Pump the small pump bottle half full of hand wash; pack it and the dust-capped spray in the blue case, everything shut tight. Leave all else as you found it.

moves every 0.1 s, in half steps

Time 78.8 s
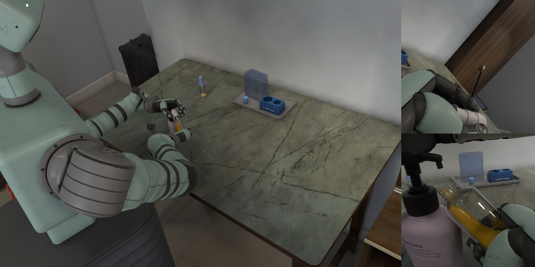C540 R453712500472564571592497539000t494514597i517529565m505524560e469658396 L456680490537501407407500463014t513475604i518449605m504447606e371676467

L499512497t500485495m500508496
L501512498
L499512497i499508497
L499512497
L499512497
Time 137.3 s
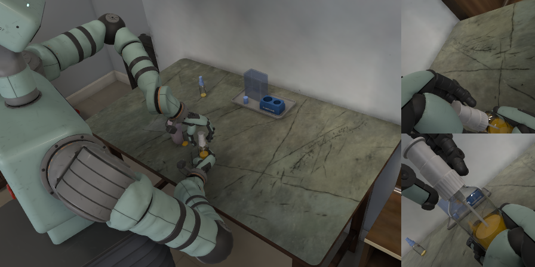C540 R474701469463505593593508537000t483519586i517529565m504524561e487668357 L479683457498600497407497464033t512484605i518438605m503438606e419604504

L498498499498504499500m500506499
L499498497500504500500t500495500i500505500m500506499
L498496499500506500500t500495500i500505500m500506500
L498496499500506500500t500495500i500505500m500505500
L498498499500504500500t500495500i500505500m500505500
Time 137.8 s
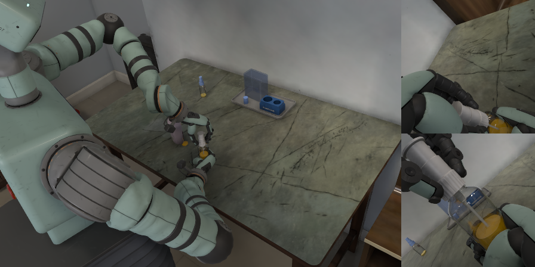C540 R474701469463505593593508537000t483519586i517529565m504524561e487668357 L479683457498600496405497468019t513477605i518445605m503446605e418603505

L498498499500504500500t500496499i499502499m500502499
L497498498500506500500t501488496i499506498m500503498
L497498498500506500500t502480493i499511496m501506497
L498496499499514497500t502479492i499514495m501507497
L498496499499524497500i499515495m501508497
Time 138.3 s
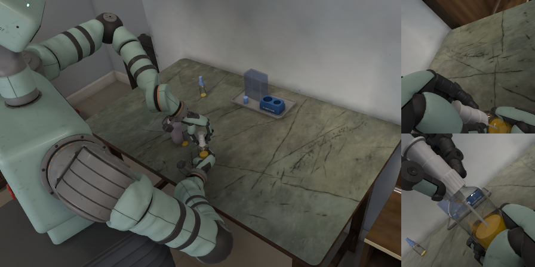C540 R474701469463505593593508537000t483519586i517529565m504524561e487668357 L478683457499600496403498475015t514474604i518446605m503447605e416603506

L498498499498534499500t500480493e487486508
L498496499498544499500
L498496499499550497500t498480492
L498498499499550497500t497483494i500512496m500505498
L498496496498550499500t496485495i500511497m500504499
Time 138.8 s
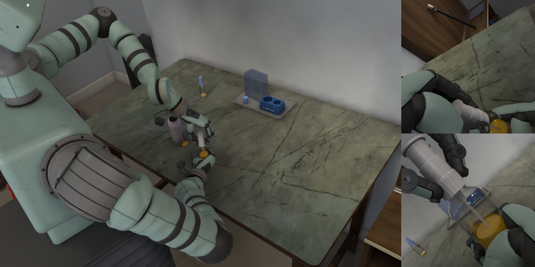C540 R474701469463505593593508537000t483519586i517529565m504525561e487668357 L478683457499600496401499511014t517474604i517446605m504449605e413599508

L498496496500550500500t494483494i500513496
L498498496498550499500t493481493i500514495m501504498
L498498496498552499500i500516494m501504498
L499496497498552499500t491481492
L499496497498550499500t488481492
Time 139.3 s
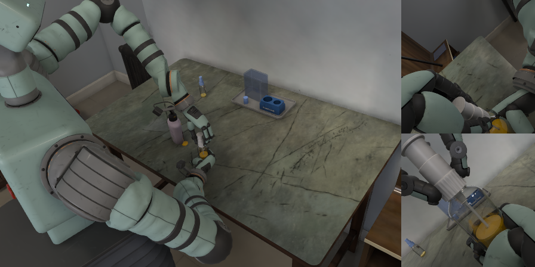C540 R474701469464505593593508536000t483519586i517530565m504525562e487668357 L478683457498600496420501559011t522473604i517446605m503452604e422583499

L498496496498550499500e552460439
L495496497500552500500t484482492m501501499
L495496497500552500500e532496464
L497496498498550499500e520510482
L497498498498544499500t490484494i501518494m500502500e515514489
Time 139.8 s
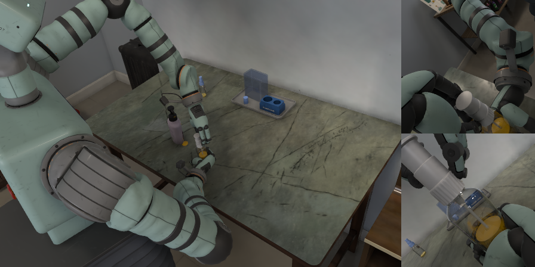C540 R473701469463505593593507536000t483519586i517530566m504525562e487668357 L479683457499600496455503589000t507464600i517449604m504453603e432579488

L494498498500536500500t507490497i500512496m500503500e511516495
L494496498500520500500m500505499
L494498498t507493498i500510497m500506498
Lm500506498
L494498498499500502500i500511496
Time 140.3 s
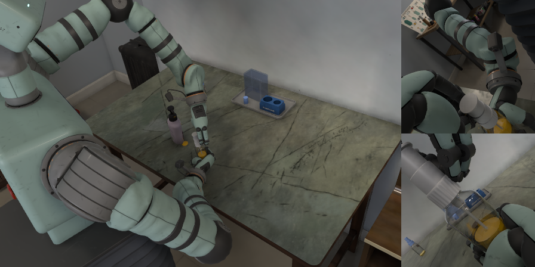C540 R473701469464507593593506536000t483518586i517530566m504525562e486668357 L479683457498600497471503596000t510458599i517453604m504453604e433581487

Lt504493497i500512495m500507497
L496498499t504492497
hold
hold
Lt504492496i499512495m500507497
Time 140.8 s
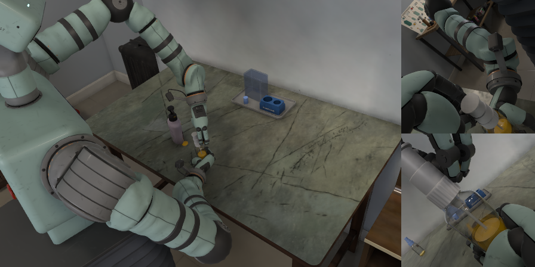C540 R473701469464507593593506536000t483518586i517530566m504525562e486668358 L479683457497600496472503596000t511458600i518453604m503454604e433581487

R506496495 Lt503496498i499509496m500504498
R509496494 L494498498499498497500t502509502i500498499m500494500e491506513
R509496494 L494498498499496497500t502523504i500486501m500486501e487508518
R506496495 Lt502527505i501483501m500486501e491508513
L494498498500494500500t504529504i500484501m500487501
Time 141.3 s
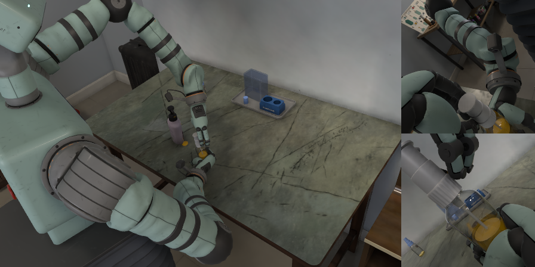C540 R474701469464507593593506536000t483519586i517530565m504525561e487668357 L478683457499600496471503596017t510472603i517442605m503443605e432581489

L494498498499492497500t505523501
L494498498499494494500t501507500i500498500
L491496499500492493500t499499500i500501500
L490496498500480493500t499495500
R498496499502502501500i501502494 L490496498499464494500
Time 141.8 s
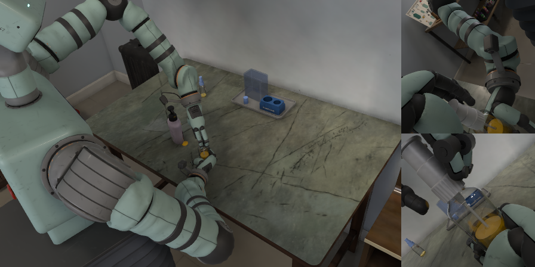C540 R474701468463505593593508537000t483519586i517530565m504525561e488668357 L477683457503600497463504593040t513488604i518435605m503436605e427581494

R500496500501504503500 L494496498498438496500
R501498498499508502500 L498498496496414499500
R501498498500512500500 L498498496492404504500
R503498499502514501500 L498498499487406508500
R504496501503516502500 L502498501479410510500
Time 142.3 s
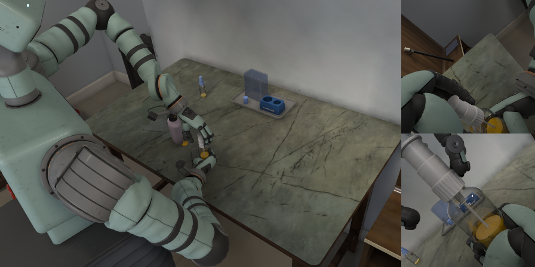C540 R475701469471504596595509529000t483519586i518530565m504525561e484670357 L476683456504600494408506539038t513486604i518435605m503436605e411595508

R506498499503520502500 L503500502469412510500e462576520
R507498497502520504500 L502500504455416505500
R507498497502520504500 L499502504446420497500i500501500
R504498498502520504500 L497504505440420485500
R504496501503520502500 L492504504436420473500e402636490
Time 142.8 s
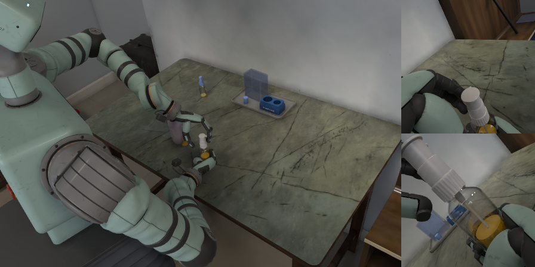C540 R478701469489501599599512511000t483519586i518530565m504525561e477673358 L477683456520589458409502459038t513486604i518436605m503436605e395620512

R503498499502516501500 L491506503439426462500e393648465
R504498498502512501500 L492506497445432452500e385668427
R501496498502510501500 L491506492453440448500e379680380
R501498498 L490506493465448449500e387668339
R501496498500502500500 L492504497479460461500e418622344
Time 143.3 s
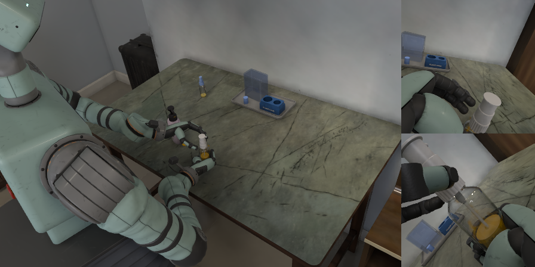C540 R479701469499500600599513501000t483519586i518530565m504525561e472675360 L477683457577544454449499414037t513486604i518436605m503436605e365663489

L495504497487472474500e451574374
L499502494495484487500
L501500496499494494500
hold
hold
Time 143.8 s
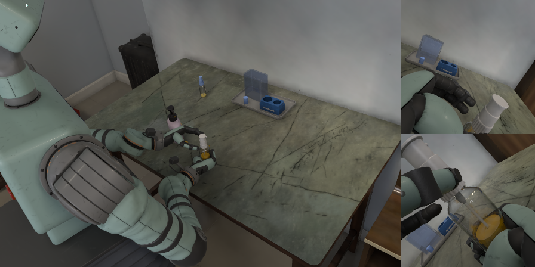C540 R479701469500500600599513500000t483519586i518530565m504525561e472675360 L477684457587531463461499408037t513486604i518436605m503436605e359673472

hold
hold
R498498496 L499496494
R499498494 L501496496
L501496496
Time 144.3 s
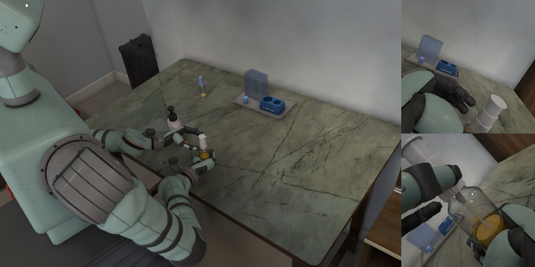C540 R479701469500500600599513500000t483519586i518530565m504525561e472675360 L477684457587531463461499408037t513486604i518436605m503436605e359673471

hold
hold
hold
hold
hold
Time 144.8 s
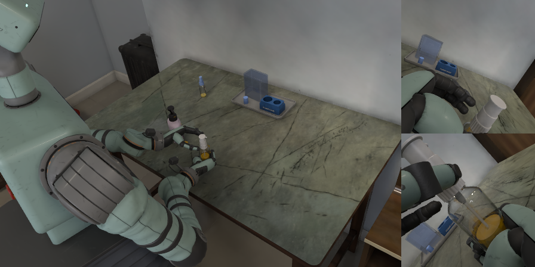C540 R479701469500500600599513500000t483519586i518530565m504525561e472675360 L477684456587531463461499408037t513486604i518436605m503436605e359673471

hold
L505496493506500502500t500497500i500503500m500503500
L510496490510500502500m500502500e511508488
L508498491508500503500t500490499i500507499m500504499e507510483
L506498492506500502500t500499500i500501500m500501500e503508485
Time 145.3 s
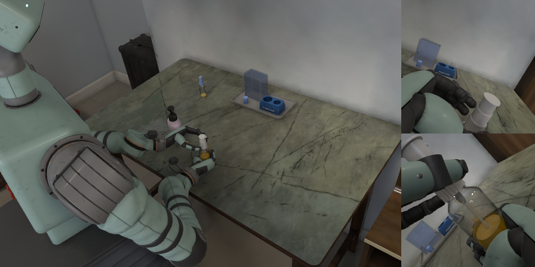C540 R479701469500500600599513500000t483519586i518530565m504525561e472675360 L478684455587534464461503408031t513482604i518440605m503438605e360674469

Lt500492499i500505499m500504499e501504491
L499496497t500503500i500498500m500499500
Lm500499500
Lt500504501
hold
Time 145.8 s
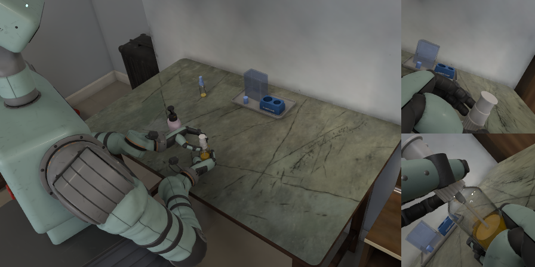C540 R479701469500500600599513500000t483519586i518530565m504525561e472675360 L479684455587535465461504408030t513482604i518440605m503439605e361675468

hold
hold
L500498500
hold
L498498499
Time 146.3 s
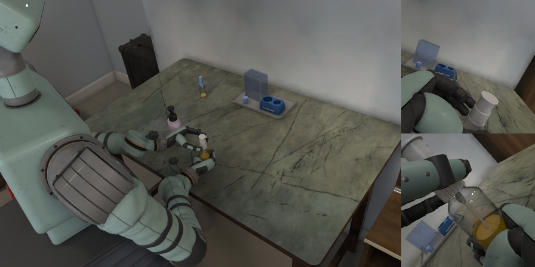C540 R479701469500500600599513500000t483519586i518530565m504525561e472675360 L479684455587535465461504408031t513482605i518439605m503439605e361675468

hold
hold
L498496499500502500500t500494500i500504501m500505501
L498496499500504500500
Lt500494500i500504500m500505500
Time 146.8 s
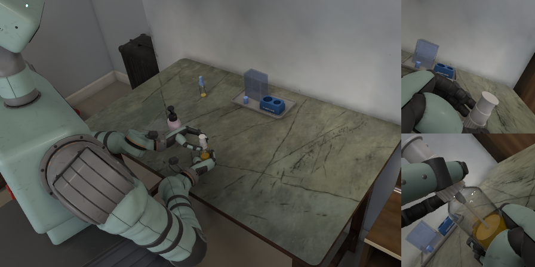C540 R479701469500500600599513500000t483519586i518530565m504525561e472675360 L478684455586535463459504409024t513479605i518442606m503442606e361674469

Ri501502494 Lt500495500i500507500m500506500
L499498497500502500500t500495500i500507500m500506500
Lt500501500i500504500m500504500
Lt501483494i500510496m501505497
Lt504467485i499519491m501510495
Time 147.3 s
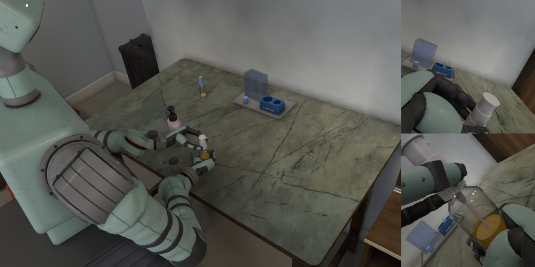C540 R479701469500500600599513500000t483519586i518530565m504525561e472675360 L479684455586535462458504409018t513477605i518447606m503447606e361674470

Lt506457474i499526486m501514492
L498498499500502500500t507459476
R498496499500498500500 L497498501499510502500i498527487m500516493
R498496499500496500500 L499498502499518502500t508460476i499527486
R498496499500490500500 L502498501499524502500
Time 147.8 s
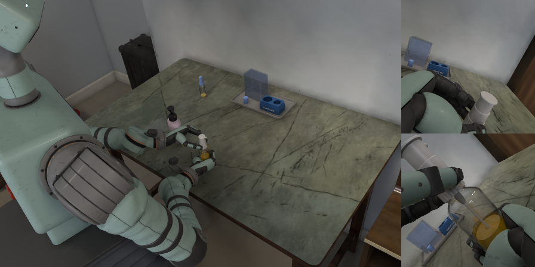C540 R479701469499500600599513501000t483519586i518530565m504525561e472675360 L479684455583535456452504412015t512474604i518448605m502447605e361672475

R496496499500486500500 L502498501499530502500
R494496498500482500500e532488496 L501498503499532502500
R492496497500478500500 L499498502499532502500
R491496499501474498500 L500498500499532502500t507458474i499525487m502513494
R491496499499470497500 L503498499498530503500
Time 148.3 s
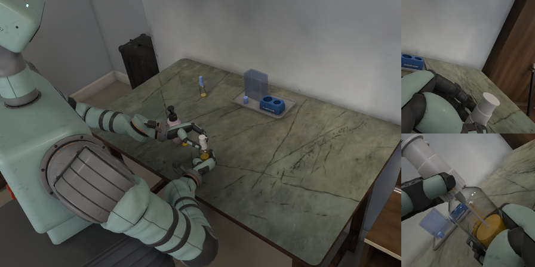C540 R477702468482499598598513518000t483518586i518531566m504525562e480672358 L479684456567536435430503429014t513475605i518449604m502449604e364661491

R492494497499470497500 L501496498498526503500
R492496497499474497500 L501498498499522502500
R494496498498480499500 L499498497499514502500
R494494498498486499500 L499498497499508502500
R496494499 Lt507463477i499524488
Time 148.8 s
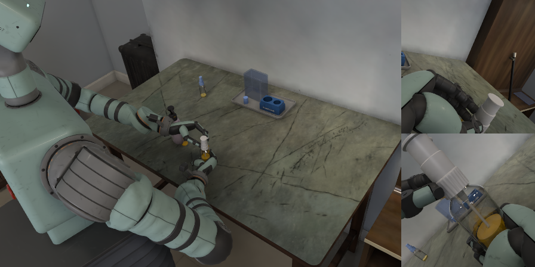C540 R475701467464499593593512536000t483519586i518531565m505525562e487668357 L478684456556536425419501441007t511469602i517449604m503448605e368653499

Lt507471484i499522490m501512494
Lt503489494i499512494m500502499
Lt503494497i499509496m500501500
R496496502498498499500 Lt501510507i501492503m500499504
Ri501502494 Lt501509506m500494503
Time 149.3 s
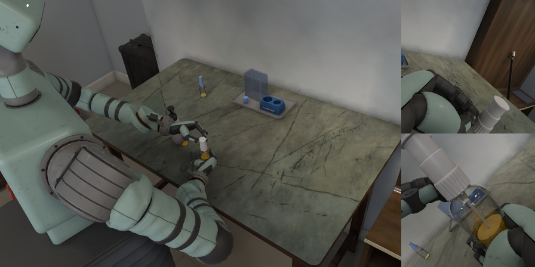C540 R474701467463498593592511537000t483519586i519531565m505525562e487668357 L478684456555536425419501441000t512457599i516453604m503454603e368652499

R499498502 Lt501508506
Lt500506504
Lt501495498i499510497m500507498
Lt504482488i499520491m501513495
Lt506472477i498527485m501517492
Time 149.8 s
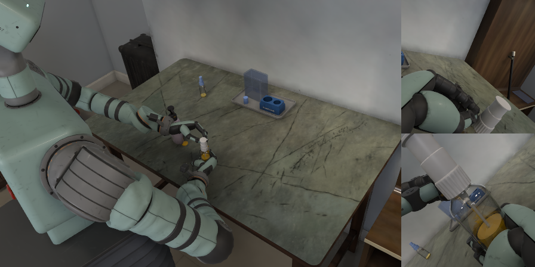C540 R475701467462498593592511538000t483519586i519531565m505525562e488668357 L478684456555536425419501441000t513455600i518451604m503454604e368652499

Lt506475480i498524487m501513493
Lt504481486i497517491m500510495
Lt503493495i499508496m501505498
Lt502501501i500502499m501501501
Lt502508505i500497501m501498502
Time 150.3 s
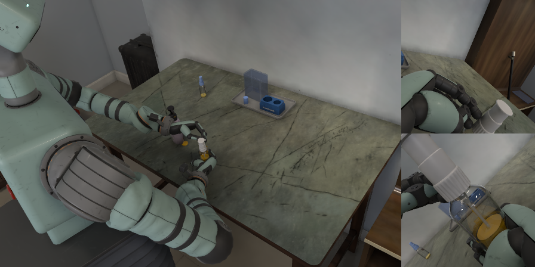C540 R474701468463498593592511537000t482519586i519531565m505525562e487668357 L479684456555536425419501441000t513447595i519459601m503459602e369652499

Lt499515507i499492502m500496502
Lt499517508i500491503m500496502
Lt499517507
Li501494503
Lt499516506
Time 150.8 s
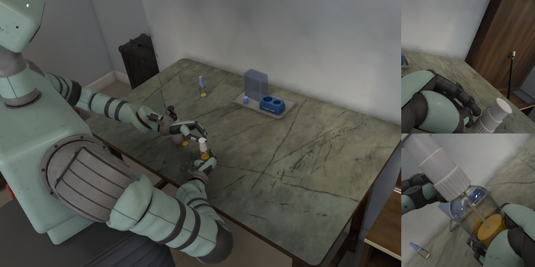C540 R475701467463498593592511537000t482519586i519531565m505525562e487668357 L478684456555536425419501441000t512450597i519454603m503457603e368652499

hold
Lt498516506i501495502
Lt498515505
Lt498515505i502495502
Lt497516504i501494501m500493502
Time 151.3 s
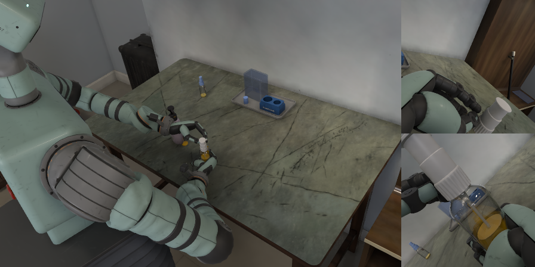C540 R475701467462498593592511537000t482519586i519531565m505525562e487668357 L478684456555536425419501441000t513459599i520449605m503456604e368652499

R499496502496502499500 L500496493500496500500t497522504i500490501m500486502
R499496502496506499500 L500496493501492498500t498527504i500488500m500484501
R501498503494508498500 L498498492499488497500t499527504i499491500m500487500
R502498504491510499500 L497500491497482498500t500527504i498495500
R503498507490514500500 L495500489497478498500t501528504i498498500
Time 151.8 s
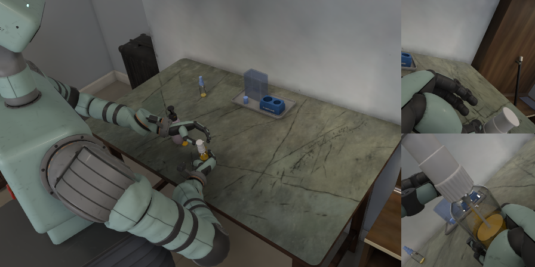C540 R475702467469501595594511531000t482519586i519530565m505526562e485670356 L479684456562535430425501434020t512470600i520436606m503438605e366657495

R504500508489516502500m500501493 L494498491497474498500t501529504e480542452
R506500509487516501500 L496498492497474498500t501531503i499500499
R505500511487514501500 L497498491498474496500t501532502
R502500511487514501500 L495498489498476496500t501532501
R502498511487512501500 L496498488497480498500t502530501i499501500
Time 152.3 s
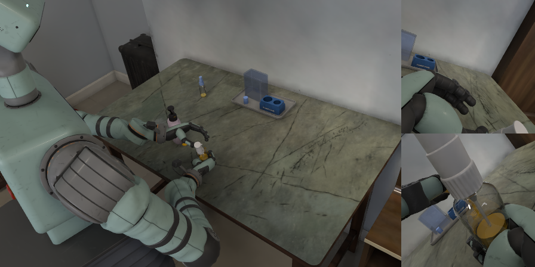C540 R476702468483505598598512516000t482519586i520531565m505526564e479672357 L478684458577532445442501419030t513480603i518436605m503437605e360667482

R502500511487510501500 L498498489497484498500t502529500
L500498490498490499500t501528499
Lt501528499
L502498487t502529498
hold
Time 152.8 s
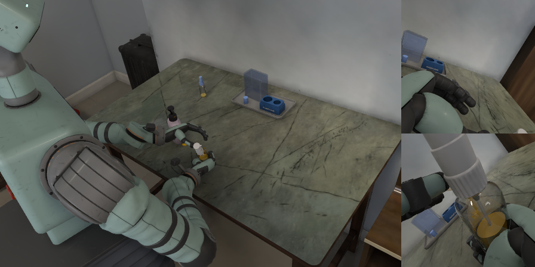C540 R477703468487506599598513512000t482519586i520531565m505526564e478673357 L478684458581531450448500415033t513482605i517437605m503437605e359670478

Lt502529498
hold
Lt502528497
hold
Lt502527497
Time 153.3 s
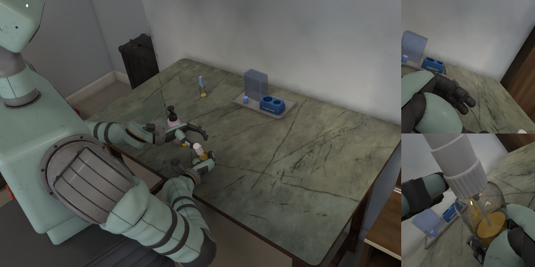C540 R477703468487506599598513512000t482519586i520531565m506526564e478673357 L478684458581531451448501415034t513483604i517437605m503437605e359670477

Lt502524498
Lt503521498
Lt503519499
Lt503517499
Lt503515499
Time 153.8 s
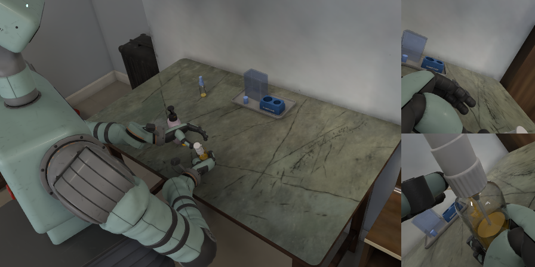C540 R477703468487506599598513512000t482519586i520531565m506526564e478673357 L477684458581531450448500415032t514482602i517437605m503437605e359670477

Lt503514500
hold
hold
Lt502516501
hold
